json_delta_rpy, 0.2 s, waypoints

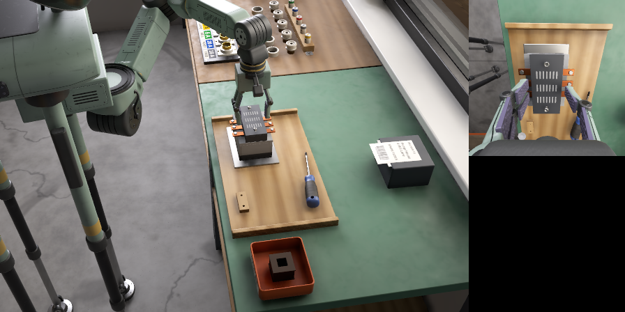R 576 -62 125, 1 -1 -100, 99 -15 1, 66. Base. Camera 219 -1094 1012, 20 69 -69, 96 -30 -1

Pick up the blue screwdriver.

{"arm": {"position": {"x": 6.6, "y": -12.5, "z": 30.0}, "rotation": {"roll": 0.1, "pitch": 0.0, "yaw": 0.3}}, "base": {"forward": -0.3, "left": 0.0, "turn_left": 0.0}}
